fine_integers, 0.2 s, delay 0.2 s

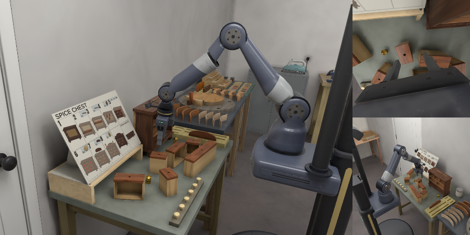R 572 108 157, 11 -2 -99, 22 -98 5, 63. Base. Camera 103 1152 685, 34 -88 -35, -92 -38 5
57199,10810,15675,30834,3425,1625,6320,0,0,0

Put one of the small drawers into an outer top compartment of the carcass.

56992,13182,13661,31156,3600,97,6320,12,0,3
